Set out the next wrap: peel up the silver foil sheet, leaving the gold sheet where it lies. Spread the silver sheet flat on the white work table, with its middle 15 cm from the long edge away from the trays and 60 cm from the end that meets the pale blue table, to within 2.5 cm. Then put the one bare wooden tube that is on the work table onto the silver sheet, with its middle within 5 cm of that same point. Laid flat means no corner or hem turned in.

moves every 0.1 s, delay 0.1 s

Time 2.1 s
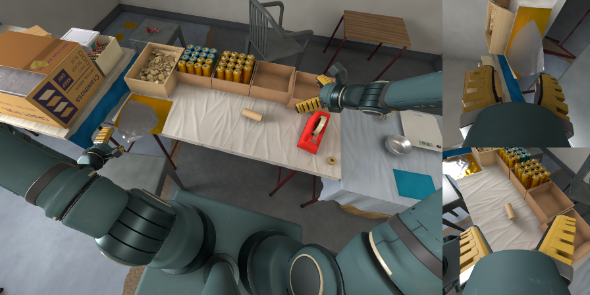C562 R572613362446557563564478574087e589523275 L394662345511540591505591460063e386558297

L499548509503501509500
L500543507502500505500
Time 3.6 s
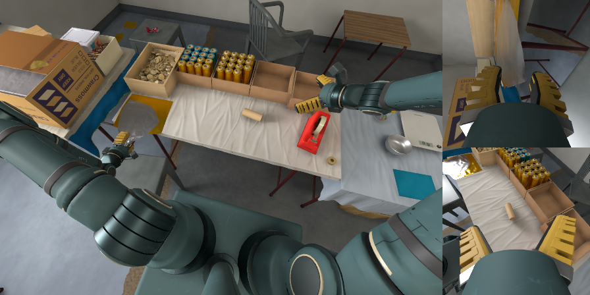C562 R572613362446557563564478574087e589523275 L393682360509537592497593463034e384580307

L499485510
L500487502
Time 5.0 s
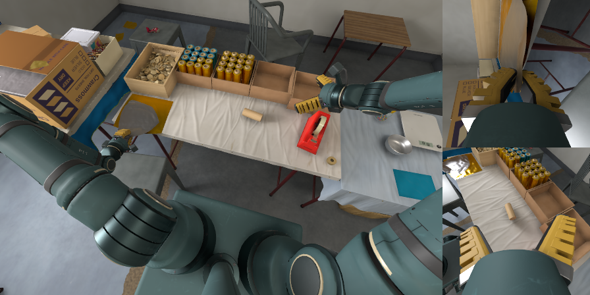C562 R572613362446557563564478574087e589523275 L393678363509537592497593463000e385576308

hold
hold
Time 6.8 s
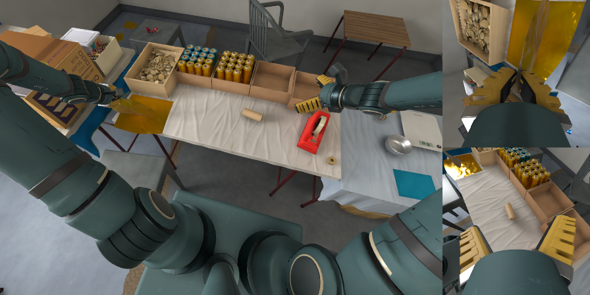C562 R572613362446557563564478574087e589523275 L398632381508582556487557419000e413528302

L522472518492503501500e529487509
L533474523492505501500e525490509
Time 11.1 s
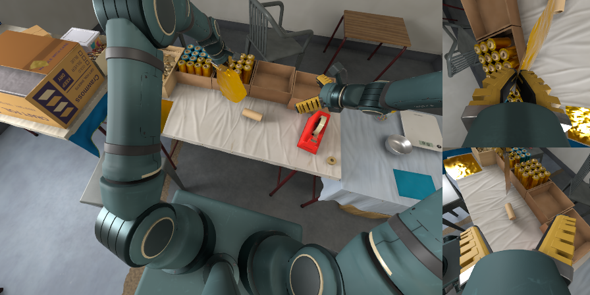C562 R572613362446557562564479574087e589523275 L503628413534587537442550436000e467537331

L475511467503500497500
L473512465504500496500
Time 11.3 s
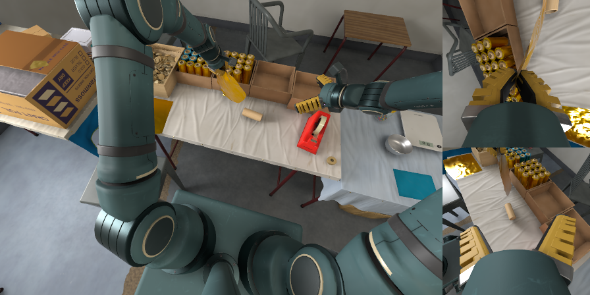C562 R572613362446557563564478574087e589523275 L498630407536585539443553437000e460534329

L474513465504500496500
L474515466504500496500
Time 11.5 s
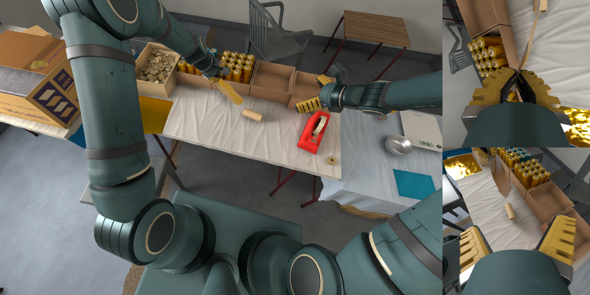C562 R572613362446557563564478574087e589523275 L494632401537583541445556438000e450532326

L476518468505500495500
L477521471506500495500
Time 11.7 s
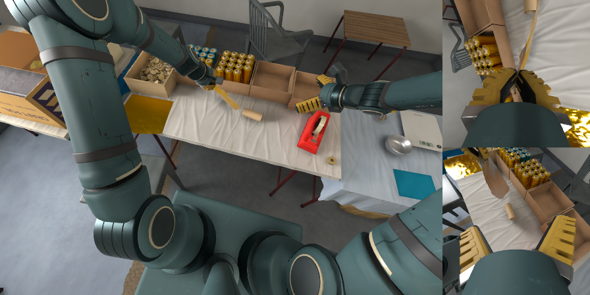C562 R572613362446557563564478574087e589523275 L488637393540579545447561441000e439534325

L480525475507500494500e439530498
L483529477508501492500e439541500
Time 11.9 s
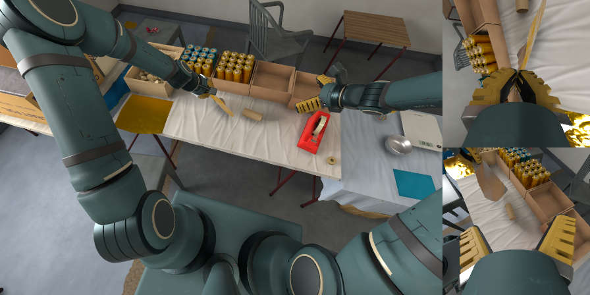C562 R572613362446557562563478574087e589523275 L484642388544575549449566444000e427539325

L485533480508501491500e440552500
L487534483509500491500
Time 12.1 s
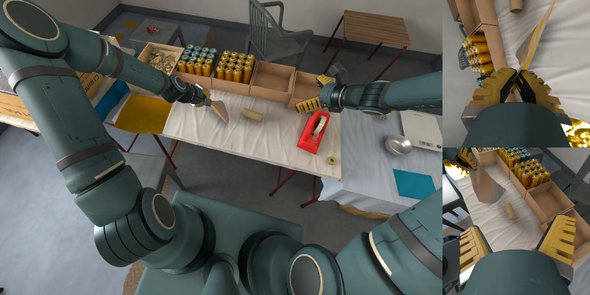C562 R572613362446557563564478574087e589523275 L481649384548569553453572449000e415549325

L489536486508500492500
L491535488508500493500
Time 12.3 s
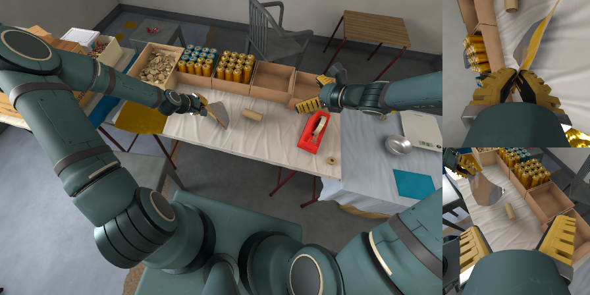C562 R572613362446557562564478574087e589523275 L479656381552563557457577453000e404562324

L492534491507500493500
L494533491507500494500
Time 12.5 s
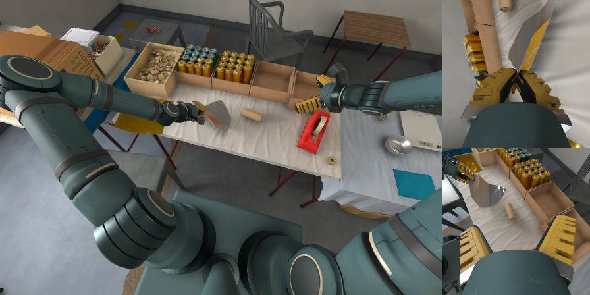C562 R572613362446557563564478574087e589523275 L478662380554559560460581456000e397574322

L495531493506500495500
L496529493505500495500
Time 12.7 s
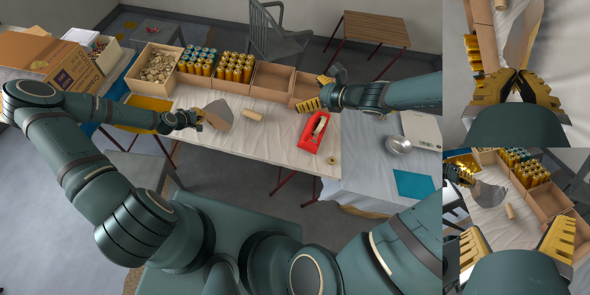C562 R572613362446557563564478574087e589523275 L477669378557553563464585461000e393586320

L497521495504500496500
L498510498
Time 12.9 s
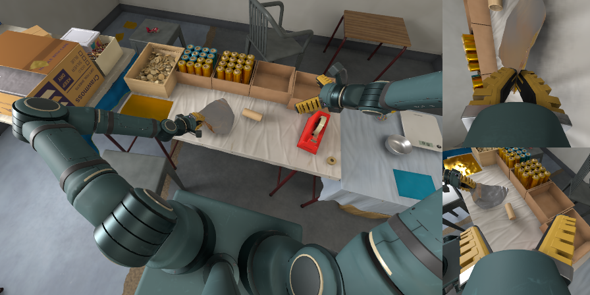C562 R572613362446557563564478574087e589523275 L476673377558550564466587463000e390595316

hold
hold
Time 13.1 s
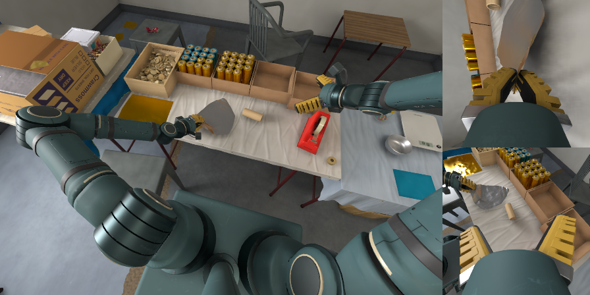C562 R572613362446557563564478574087e589523275 L476673377558550564466587463000e389596316

hold
hold
hold
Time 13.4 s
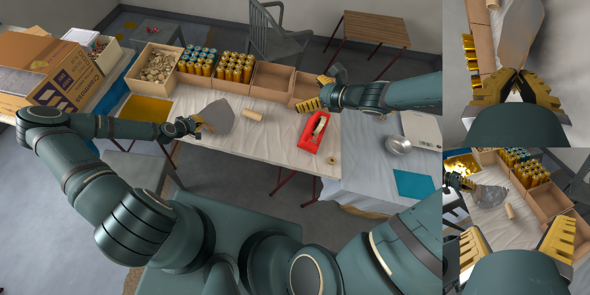C562 R572613362446557563564478574087e589523275 L476673377558550564466586463000e389596316

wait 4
L500500507
L501500513500500500519
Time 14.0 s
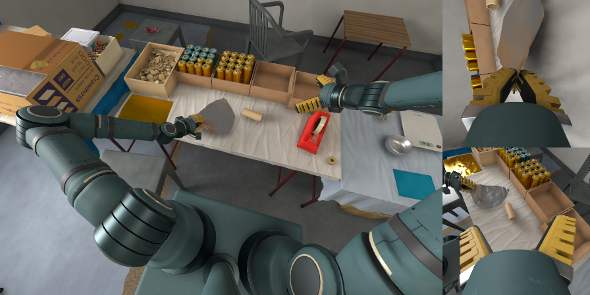C562 R572613362446557563564478574087e589523275 L476673377558550564466586463000e389596316

L501500512
hold
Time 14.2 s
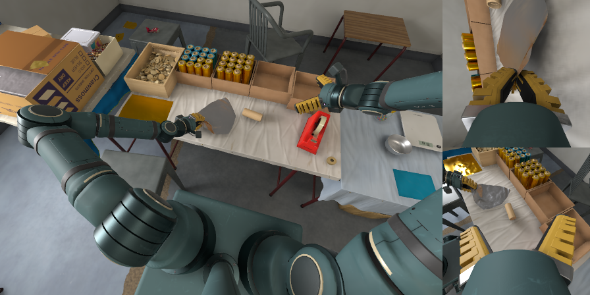C562 R572613362446557563564478574087e589523275 L476673380558550564466586463000e390596317

hold
hold
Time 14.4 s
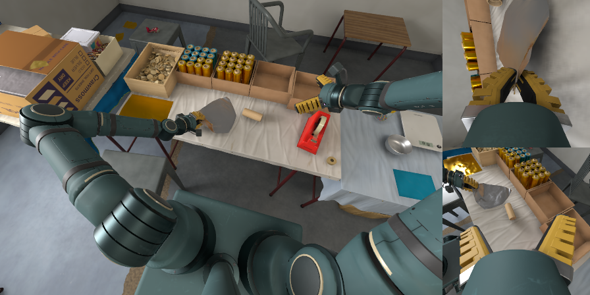C562 R572613362446557563564478574087e589523275 L476673381558550564466586463021e390596318

hold
L499500498
